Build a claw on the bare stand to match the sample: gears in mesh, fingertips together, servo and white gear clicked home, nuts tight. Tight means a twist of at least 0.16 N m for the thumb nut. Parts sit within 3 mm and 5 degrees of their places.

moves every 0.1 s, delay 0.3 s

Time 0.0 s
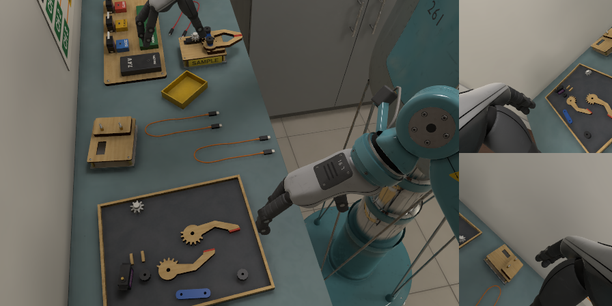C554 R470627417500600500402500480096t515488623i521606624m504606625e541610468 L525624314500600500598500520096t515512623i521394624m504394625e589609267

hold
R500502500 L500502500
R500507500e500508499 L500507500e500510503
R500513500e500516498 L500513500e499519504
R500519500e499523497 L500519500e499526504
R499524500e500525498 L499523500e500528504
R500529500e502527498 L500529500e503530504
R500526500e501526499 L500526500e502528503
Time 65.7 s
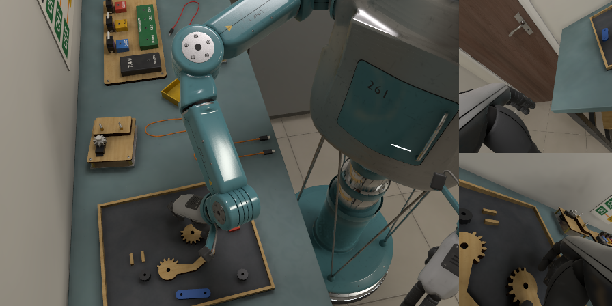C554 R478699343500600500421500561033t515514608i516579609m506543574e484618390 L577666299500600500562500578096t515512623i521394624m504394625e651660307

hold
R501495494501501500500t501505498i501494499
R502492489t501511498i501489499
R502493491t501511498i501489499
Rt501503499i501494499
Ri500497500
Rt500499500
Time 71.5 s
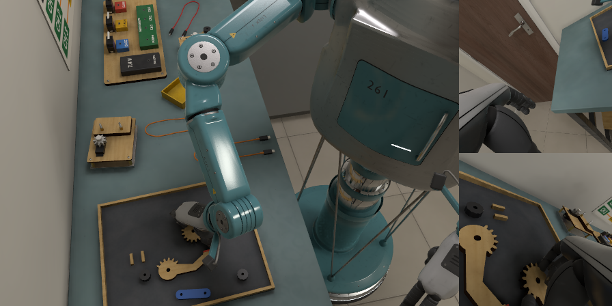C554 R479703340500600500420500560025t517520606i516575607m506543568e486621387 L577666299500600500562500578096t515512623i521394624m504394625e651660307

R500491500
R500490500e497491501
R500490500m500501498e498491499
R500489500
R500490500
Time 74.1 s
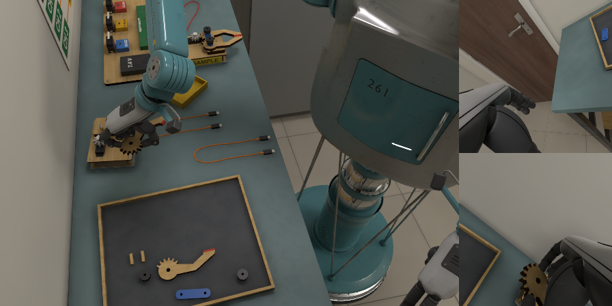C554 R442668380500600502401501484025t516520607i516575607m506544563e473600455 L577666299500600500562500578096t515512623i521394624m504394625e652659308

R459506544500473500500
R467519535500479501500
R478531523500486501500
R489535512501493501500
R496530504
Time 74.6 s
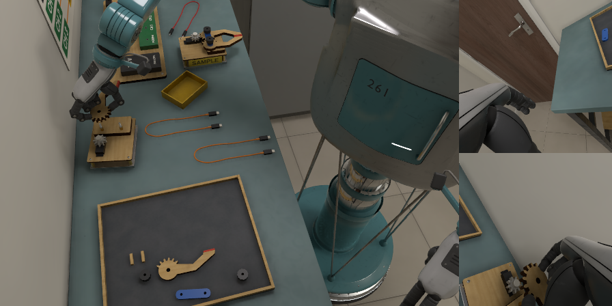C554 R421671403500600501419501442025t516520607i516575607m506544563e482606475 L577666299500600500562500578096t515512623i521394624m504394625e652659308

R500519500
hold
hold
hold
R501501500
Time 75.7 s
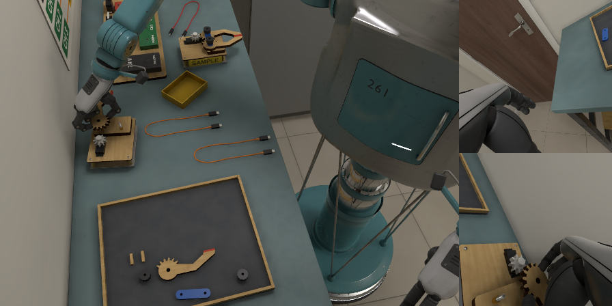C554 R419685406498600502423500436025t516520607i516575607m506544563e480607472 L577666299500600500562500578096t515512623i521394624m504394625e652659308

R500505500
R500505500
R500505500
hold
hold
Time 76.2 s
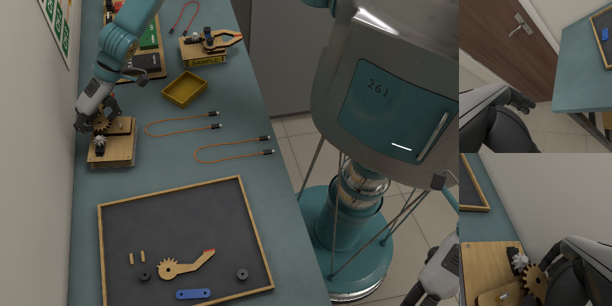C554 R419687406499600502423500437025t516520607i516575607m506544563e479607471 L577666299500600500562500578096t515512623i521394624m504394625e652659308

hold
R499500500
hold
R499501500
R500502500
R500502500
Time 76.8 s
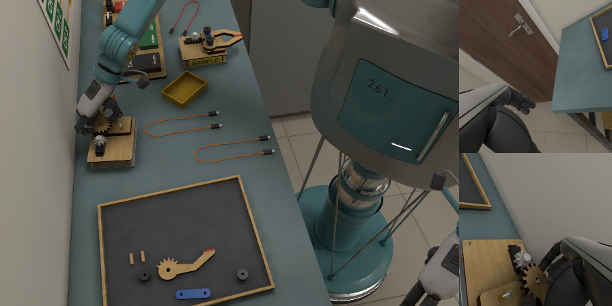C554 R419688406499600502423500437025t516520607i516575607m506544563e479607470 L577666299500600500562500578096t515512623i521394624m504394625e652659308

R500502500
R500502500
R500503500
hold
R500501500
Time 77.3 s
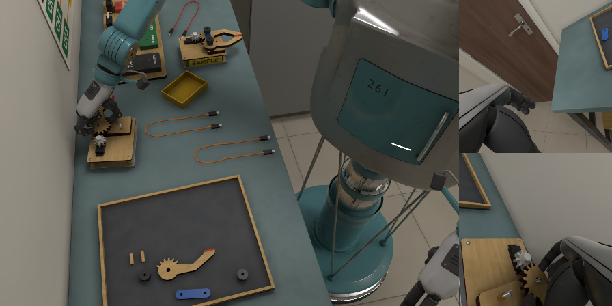C554 R419689406499600502423500437025t516520607i516575607m506544563e479607470 L577666299500600500562500578096t515512623i521394624m504394625e652659308

hold
hold
R500501500
R500503500
R500504500
R500504500
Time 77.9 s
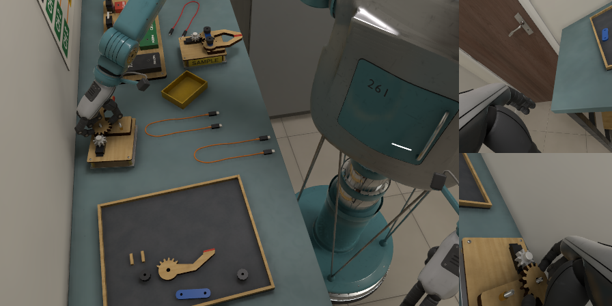C554 R419690406499600502423500437025t517520607i516575607m506544563e479607470 L577666299500600500562500578096t515512623i521394624m504394625e652659308

hold
R500501500
hold
hold
Rt500503499i501496499
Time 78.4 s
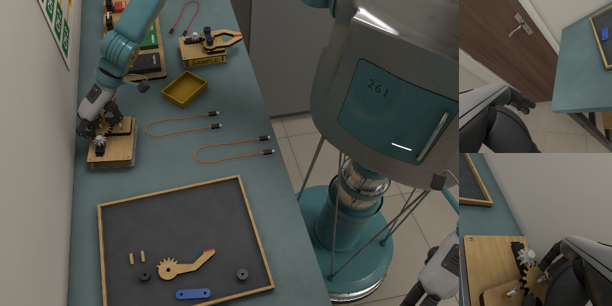C554 R419691406499600502423500437025t517519607i516575607m506544563e478607469 L577666299500600500562500578096t515512623i521394624m504394625e652659308

Rt500501500i500499500
Rt500499500i500501500
Rt499498500i499502500
Rt499498501i499502500
Rt499497502i499503501
hold
Ri500501501
Rt501498501
Rt501497501
R500500501
R500498501
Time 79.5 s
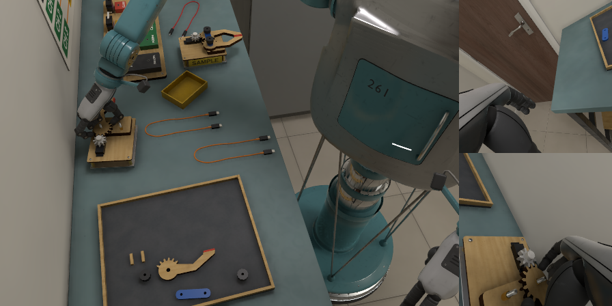C554 R419691406499600502423500437031t516516608i516579609m506544563e478607469 L577666299500600500562500578096t515512623i521394624m504394625e652659308

R500493501t500498501
R500487500m500500501
R500483499t500501499m500499505
R500483499m500500506
R500487500m500500506
R500493500m500500506
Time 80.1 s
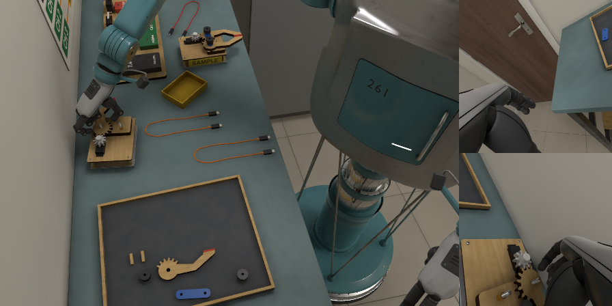C554 R419686406499600502423500437033t516514609i516579609m506544565e480607471 L577666299500600500562500578096t515512623i521394624m504394625e652659308

hold
Rm500500503
hold
R500498500
R500490500
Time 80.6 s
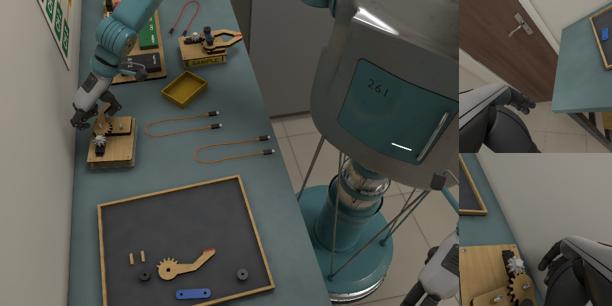C554 R419683406499600502423500437032t516515608i516579609m506544573e480607472 L577666299500600500562500578096t515512623i521394624m504394625e652659308

R501479498
R505469491
R511466480
R520475464
R528487450
R532495443
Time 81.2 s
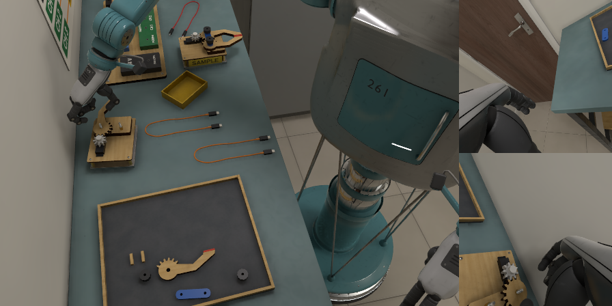C554 R420673404499600502423500437032t516515608i516579609m506544574e481606474 L577666299500600500562500578096t515512623i521394624m504394625e652659308

R533498441499500499500
R533500440
R533501440e484493454
R533500440499500500500e487492450
R533499441e490495445
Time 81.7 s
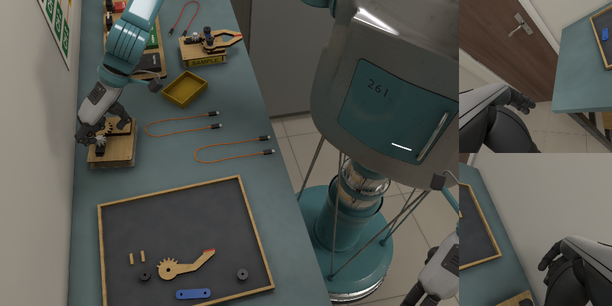C554 R435668377499600502423500437032t516515608i516579609m506544574e473604458 L577666299500600500562500578096t515512623i521394624m504394625e652659308

R534500441e494496443 Le500500500
R533501442e499498441
R533500441499500500500e504499441
R532506443e509502440
R528522450
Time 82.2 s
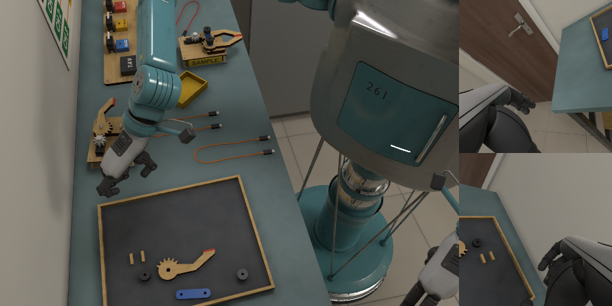C554 R452668346499600501422500437032t516515608i516579609m506544574e469601429 L577665299500600500562500578096t515512623i521394624m504394625e651660307

R522539461499500500500
R513551478
R504553492
R500547500e506524491
R499536501
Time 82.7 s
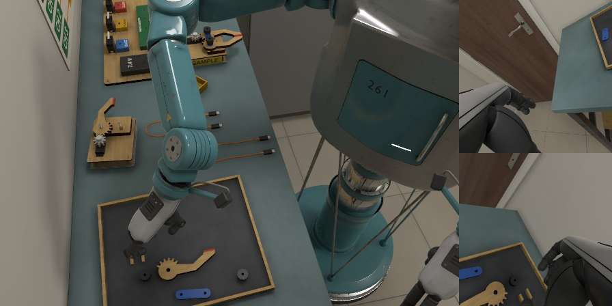C554 R466679320500600500422500437032t516515608i516579609m506544574e475609404 L578666299500600500562500578096t515512623i521394624m504394625e651660307

R499520501
hold
hold
R500500500
hold
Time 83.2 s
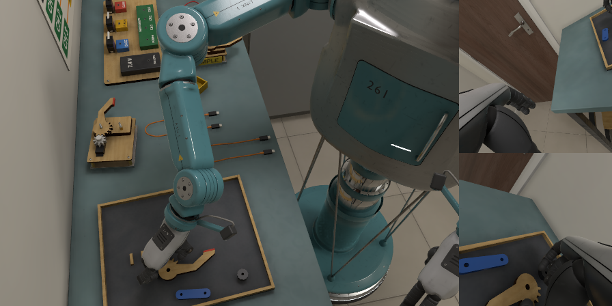C554 R467697319500600500422500437032t516515608i516579609m506544574e477617401 L577666299500600500562500578096t515512623i521394624m504394625e651660307

R500503500
R500507500
R500510500
R500510500
R500509500
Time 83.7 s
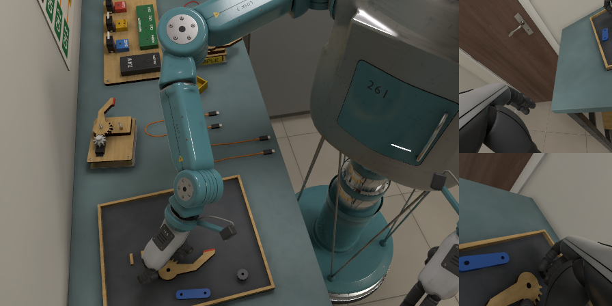C554 R467698320500600500422500437032t516515608i516579609m506544574e477618401 L577666299500600500562500578096t515512623i521394624m504394625e651660307

R500507500
R500504500
R500502500
Rt499499500
hold
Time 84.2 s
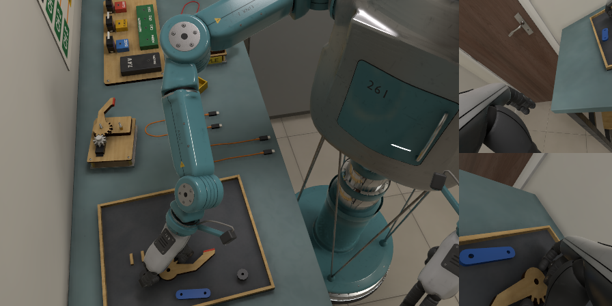C554 R467702319500600500422500437032t516515608i516579609m506544574e478620400 L578666299500600500562500578096t515512623i521394624m504394625e651660307

Rt499499501
Rt500503499i500498499
Rt501505499i501496499
Ri501496499
Rt501505499i501495500
Rt500502499i500498499
Rt500504499i500496499m500500498
Rt500507499i500493498m500500497
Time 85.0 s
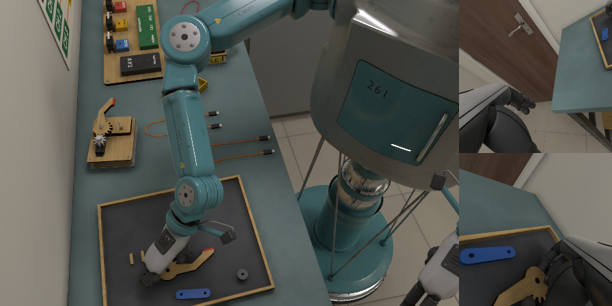C554 R467702319500600500422500437027t516518607i517575608m506544574e478620400 L577666299500600500562500578096t515512623i521394624m504394625e651660307

Ri501493498m500500497
Rt501508498i501493498m500500497
Rm500500497
Rm500500497
R500498500m500500497
R500496500
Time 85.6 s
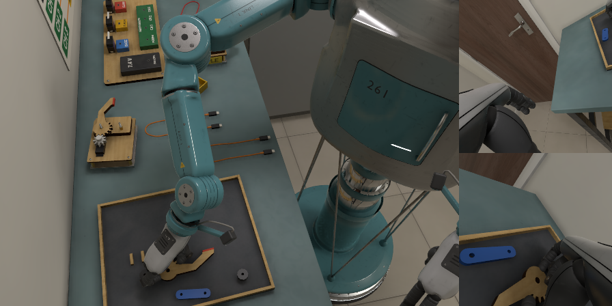C554 R467703320500600500422500437025t516519607i516575607m506544570e478620400 L577666299500600500562500578096t515512623i521394624m504394625e651660307

R500493499t500507498m500500497
R500491499
R500490500
R500490500m500501498
R500490500
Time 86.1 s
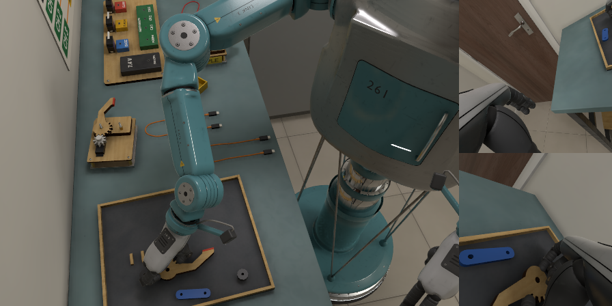C554 R467701319500600500422500437025t517519607i516575607m506544565e478619400 L577666299500600500562500578096t515512623i521394624m504394625e651660307

R500490500501500499500e498491500
R500493500
hold
hold
hold
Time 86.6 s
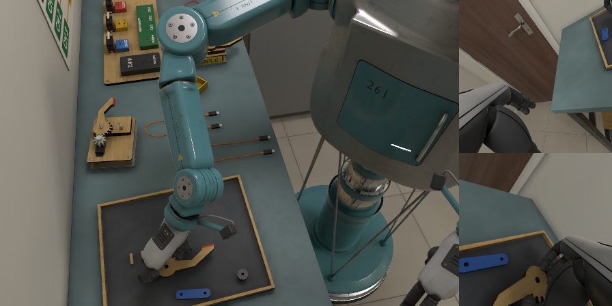C554 R467695319500600500422500437026t517519607i516575607m506545563e477616401 L577666299500600500562500578096t515512623i521394624m504394625e651660307

R500490500
R500478500
R500465500
R500458502500499500500e494476510
R495451511500495500500e491470520
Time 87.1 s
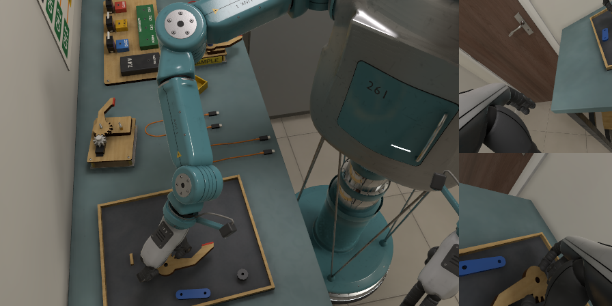C554 R467691319500600501422501437026t517519607i516575607m506545563e476614402 L577666299500600500562500578096t515512623i521394624m504394625e651660307

R490451523500490500500
R483466540500483500500
R477485553501477499500
R473496560501474499500
R473499561500473500500
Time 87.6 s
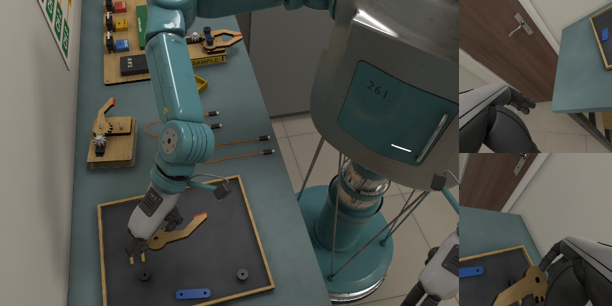C554 R463669329499600500432500427026t517519607i516575607m506545563e471601417 L578666299500600500562500578096t515512623i521394624m504394625e651660307

R475501560500473500500
R475501557501474500500
R475501556501475500500
R475501556500475499500
R475501557500475499500
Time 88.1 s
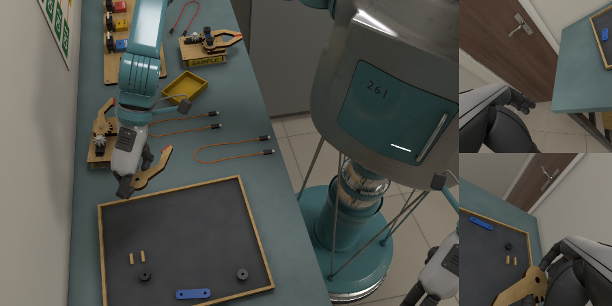C554 R450668359499600501473500404026t516519607i516575607m506545563e471603451 L578666299500600500562500578096t515512623i521394624m504394625e651660307

R474500559501474500500
R473501561501473500500
R473503561501473500500
R477513553501476500500
R483528539501482500500e494504486
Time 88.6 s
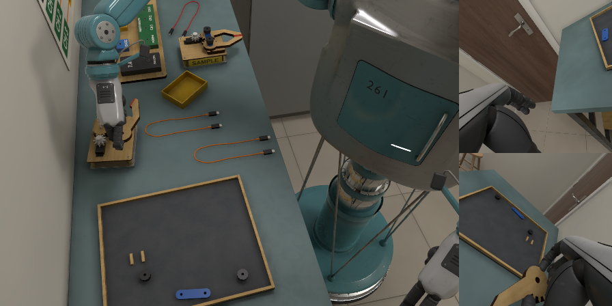C554 R437668389499600500518501402026t516519607i516575607m506545563e476606464 L577666299500600500562500578096t515512623i521394624m504394625e651660307

R490537523501489500500e493506483
R495535510
R499526503
hold
hold
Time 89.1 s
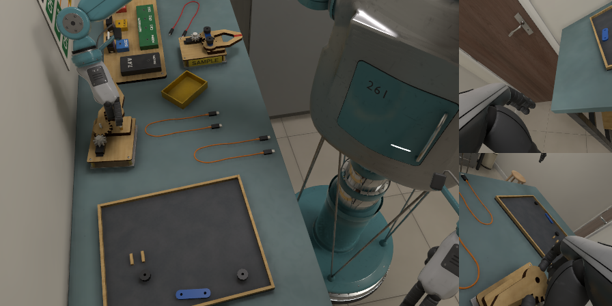C554 R429681407499600500544500410026t516519607i516575607m506545563e474609459 L577666299500600500562500578096t515512623i521394624m504394625e651660307

R500500500
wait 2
R501502500
R501504500501500500500
R501504500
R500503500
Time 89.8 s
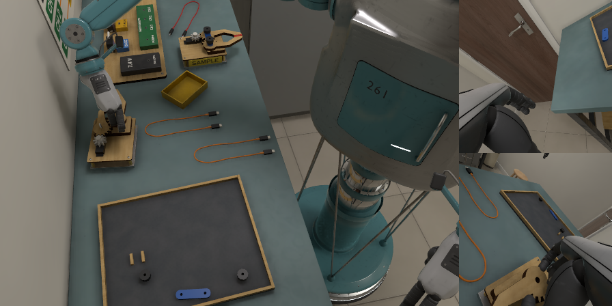C554 R429684407499600500544501410026t516519607i516575607m506545563e474610458 L577666299500600500562500578096t515512623i521394624m504394625e651660307

R500504500
R500504499
R500504499
R500505500
R500505500
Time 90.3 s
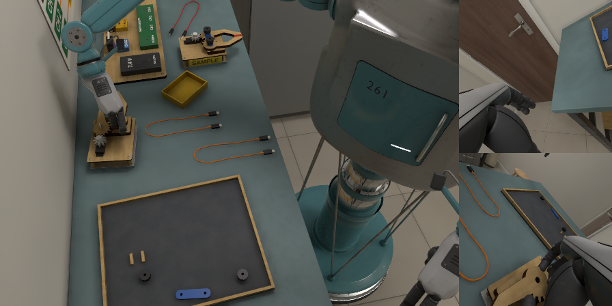C554 R430686407499600501544502410026t516519607i516575607m506545563e473611457 L577666299500600500562500578096t515512623i521394624m504394625e651660307

R500504500
hold
R500501500
hold
Rt499507498
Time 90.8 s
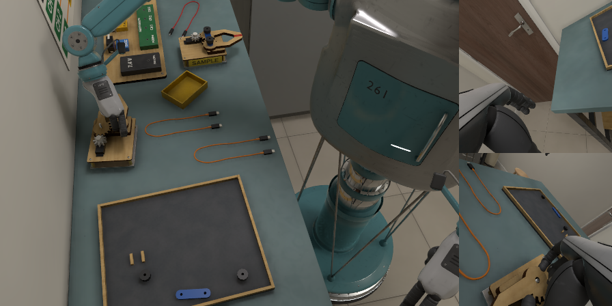C554 R430688407499600501544502410026t516519607i516575607m506545563e473611457 L577666299500600500562500578096t515512623i521394624m504394625e651660307

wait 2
R499501501
hold
R500502500
R500502500
R500502500
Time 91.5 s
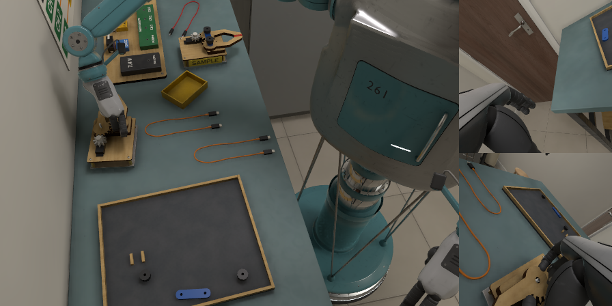C554 R429688407499600501544502410026t515519607i516575607m506545563e473612456 L577666299500600500562500578096t515512623i521394624m504394625e651660307

R500502500
R500503500
hold
hold
hold
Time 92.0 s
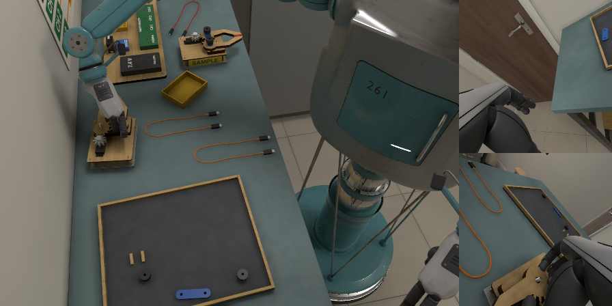C554 R429689407499600501544502410026t515519607i516575607m506545563e473612456 L577666299500600500562500578096t515512623i521394624m504394625e651660307

R500502500
R500503500
R500504500
R500504500
hold
R500501500500498500500
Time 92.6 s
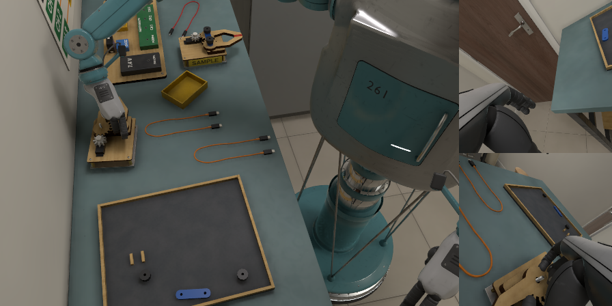C554 R429691407499600501544502410026t515519607i516575607m506545563e473613455 L577666299500600500562500578096t515512623i521394624m504394625e651660307

hold
hold
Rt500506498i501495499
Rt500502500i500498500
Rt500499500i500501500
